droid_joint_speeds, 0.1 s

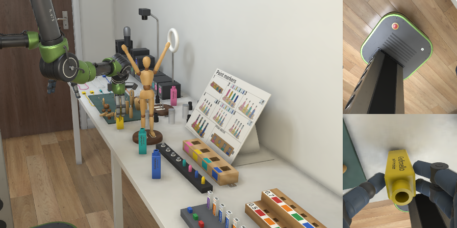R joints -32 6 79 30 -62 124, 447 56 77, -1 -5 -100, -20 -98 5, 29, tips 0 -23 146, 12 23 147, -12 23 147. L joints -2 -43 132 34 -67 119, 235 160 169, 0 0 -100, 57 -82 0, 126, tips 0 75 145, 12 -74 147, -12 -74 147. Torso joints 754. Base. Camera -174 -1576 697, 45 83 -34, 88 -47 1

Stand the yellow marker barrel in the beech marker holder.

[0.00, 0.00, 0.00, 0.00, 0.00, 0.00, 0.90, 0.000, 0.000, 0.000, 0.000, 0.000, 0.000, 0.000, 0.000, 0.000, 0.00, 0.00, 0.00, 0.00, 0.00, 0.00, 0.00, 0.000, 0.000, 0.000, 0.000, 0.000, 0.000, 0.000, 0.000, 0.000, 0.000, 0.000, 0.000, 0.00]
